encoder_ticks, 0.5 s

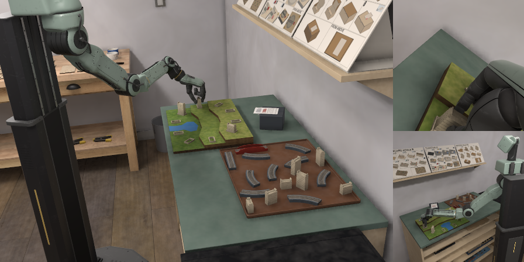R joints -79 43 53 -39 -73 63, 339 704 69, 12 4 -99, 93 34 13, 6, tips 19 39 148, 21 74 150, 8 54 76, -14 52 67. Torso joints 705. Base. Camera 983 -1353 876, -28 86 -42, 96 28 -6
1150,2533,2647,1607,1218,2768,6,19,39,148,21,74,150,8,54,76,-14,52,67,705,0,0,2048

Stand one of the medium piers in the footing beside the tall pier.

1151,2520,2700,1612,1184,2745,21,19,27,148,19,85,150,8,52,84,-14,51,73,705,0,0,2048
